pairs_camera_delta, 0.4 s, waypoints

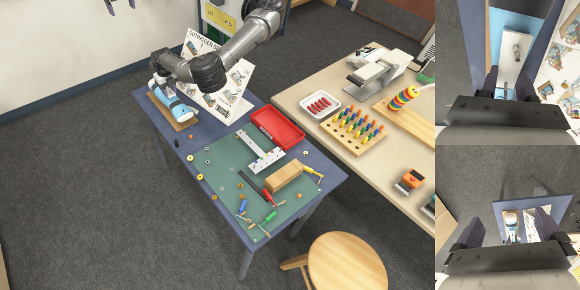R -442 -633 1205, 1 60 80, 76 -52 38, 94. L -225 -252 1207, 1 60 80, 82 -47 34, 35. Base. Camera 927, -1 -60 -80

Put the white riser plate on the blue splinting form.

R: position x=+0 y=+0 z=+0 | L: position x=+0 y=+2 z=+3 rotation rx=+0.0 ry=-0.3 rz=-0.3 grip=+15 | base forward=+0 left=+0 turn_left=+0.0
